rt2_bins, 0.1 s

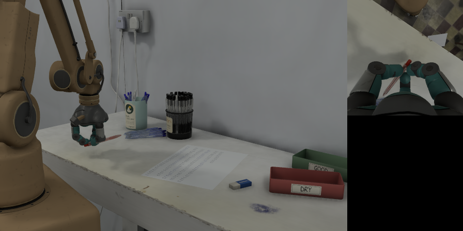R 338 235 44, 0 0 -100, -17 98 0, 9, tips 0 -16 110, 13 7 112, -13 7 111. Camera -186 -910 447, 57 78 -25, 81 -59 0

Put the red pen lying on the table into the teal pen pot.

0 136 133 143 132 120 107 255 128 128 128 128 128 128 128 128 128
